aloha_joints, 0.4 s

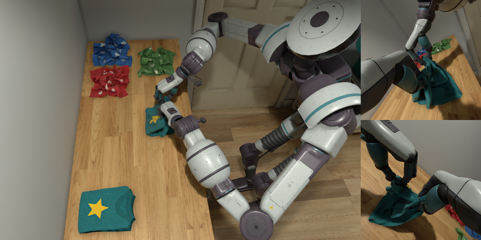R joints 69 64 -49 134 36 -74 55, 627 -229 923, 13 -1 -99, 98 14 13, 0, tips 17 43 153, 29 61 153, 11 65 156. L joints 79 34 -62 115 62 -47 0, 633 -126 920, 13 -35 -93, -32 87 -38, 0, tips 21 -49 152, 24 -71 155, 6 -68 154. Torso joints 426. Base. Camera 801 720 2019, -17 -59 -79, -98 20 5
[1.379, 0.587, -1.079, 2.014, 1.083, -0.820, -0.004, 0.00, 0.021, -0.049, 0.152, 0.024, -0.071, 0.155, 0.006, -0.068, 0.154, 1.204, 1.118, -0.855, 2.339, 0.625, -1.288, 0.954, 0.00, 0.017, 0.043, 0.153, 0.029, 0.061, 0.153, 0.011, 0.065, 0.156, 0.426, 0.000, 0.000, 0.000]

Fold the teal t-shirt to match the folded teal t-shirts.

[1.377, 0.585, -1.082, 2.021, 1.057, -0.835, 0.021, 0.00, 0.026, -0.079, 0.138, 0.029, -0.047, 0.145, 0.007, -0.058, 0.149, 1.191, 1.133, -0.854, 2.340, 0.629, -1.254, 0.963, 0.00, 0.026, 0.080, 0.138, 0.029, 0.043, 0.144, 0.007, 0.049, 0.148, 0.426, 0.000, 0.000, 0.000]
